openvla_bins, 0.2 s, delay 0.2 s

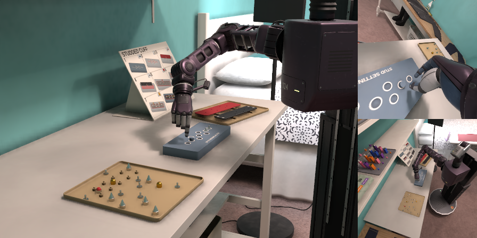R 25 39 1359, 1 96 28, -3 28 -96, 7, tips 13 25 105, 13 54 106, 5 37 62, -8 34 55, -18 33 50. Base. Camera 475, 0 -96 -27

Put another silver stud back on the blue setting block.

109 138 96 128 128 128 22 128 128 128 128 128 128 128 128 128 128 128 128 128 128 128 128 128 128
